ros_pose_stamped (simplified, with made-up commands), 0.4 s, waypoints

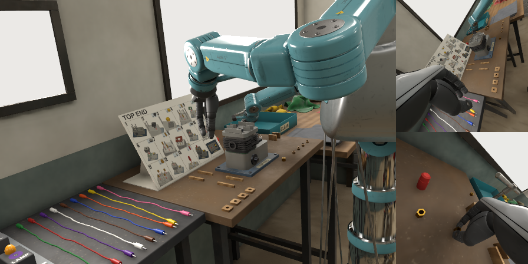R 502 -451 16, 0 0 -100, 47 -88 0, 1, tips 15 34 124, 16 57 125, 6 43 71. L 391 269 276, 0 0 -100, -57 82 0, 18, tips 15 -30 124, 21 -63 126, 4 -63 126. Base. Camera 85 1021 498, 39 -88 -26, -92 -38 -10
right_pose: {position: {x: 0.5021, y: -0.4513, z: 0.0158}, orientation: {x: 0.970, y: 0.241, z: -0.001, w: 0.001}}
right_gripper: {position: 0.0014}
right_thumb: {thumb_x: 0.0153, thumb_y: 0.0336, thumb_z: 0.1240}
right_index: {index_x: 0.0165, index_y: 0.0568, index_z: 0.1255}
right_middle: {middle_x: 0.0065, middle_y: 0.0433, middle_z: 0.0714}
left_pose: {position: {x: 0.3905, y: 0.2693, z: 0.2759}, orientation: {x: 0.299, y: -0.954, z: -0.001, w: 0.000}}
left_gripper: {position: 0.0182}
left_thumb: {thumb_x: 0.0150, thumb_y: -0.0300, thumb_z: 0.1242}
left_index: {index_x: 0.0208, index_y: -0.0629, index_z: 0.1257}
left_middle: {middle_x: 0.0037, middle_y: -0.0635, middle_z: 0.1255}
base: {forward: 0.0000, left: 0.0000, turn_left: 0.000}

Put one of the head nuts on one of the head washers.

right_pose: {position: {x: 0.5022, y: -0.4512, z: 0.0184}, orientation: {x: 0.970, y: 0.241, z: -0.001, w: 0.001}}
right_gripper: {position: 0.0000}
right_thumb: {thumb_x: 0.0162, thumb_y: 0.0435, thumb_z: 0.1212}
right_index: {index_x: 0.0179, index_y: 0.0471, index_z: 0.1225}
right_middle: {middle_x: 0.0065, middle_y: 0.0434, middle_z: 0.0665}
left_pose: {position: {x: 0.3903, y: 0.2689, z: 0.2762}, orientation: {x: 0.298, y: -0.954, z: 0.001, w: -0.003}}
left_gripper: {position: 0.0186}
left_thumb: {thumb_x: 0.0150, thumb_y: -0.0301, thumb_z: 0.1242}
left_index: {index_x: 0.0208, index_y: -0.0631, index_z: 0.1257}
left_middle: {middle_x: 0.0037, middle_y: -0.0644, middle_z: 0.1256}
base: {forward: 0.0001, left: -0.0004, turn_left: 0.000}
